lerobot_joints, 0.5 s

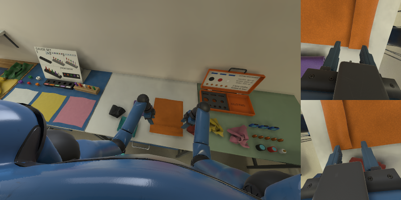R joints 5 6 91 18 -108 -89, 431 -180 873, -19 31 -93, 98 0 -20, 46. L joints -14 6 90 20 -102 -71, 422 55 873, -19 -31 -93, -98 0 20, 46. Torso joints 776. Base. Head 10 58. Camera 98 12 1688, 52 9 -85, 17 -98 0
{"right_j1.pos": 4.9, "right_j2.pos": 5.8, "right_j3.pos": 90.6, "right_j4.pos": 18.0, "right_j5.pos": -108.3, "right_j6.pos": -89.0, "right_grip.pos": 49, "left_j1.pos": -13.5, "left_j2.pos": 6.0, "left_j3.pos": 90.2, "left_j4.pos": 20.5, "left_j5.pos": -102.2, "left_j6.pos": -71.4, "left_grip.pos": 49, "t1.pos": 776.3, "forward.pos": 0.0, "left.pos": 0.0, "turn_left.pos": 0.0, "pan.pos": 10.0, "tilt.pos": 58.1}

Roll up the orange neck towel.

{"right_j1.pos": 5.5, "right_j2.pos": 1.1, "right_j3.pos": 99.1, "right_j4.pos": 18.5, "right_j5.pos": -106.7, "right_j6.pos": -89.9, "right_grip.pos": 52, "left_j1.pos": -14.7, "left_j2.pos": 1.3, "left_j3.pos": 98.9, "left_j4.pos": 19.0, "left_j5.pos": -100.0, "left_j6.pos": -71.1, "left_grip.pos": 52, "t1.pos": 776.3, "forward.pos": 0.0, "left.pos": -0.1, "turn_left.pos": 0.0, "pan.pos": 10.1, "tilt.pos": 58.0}
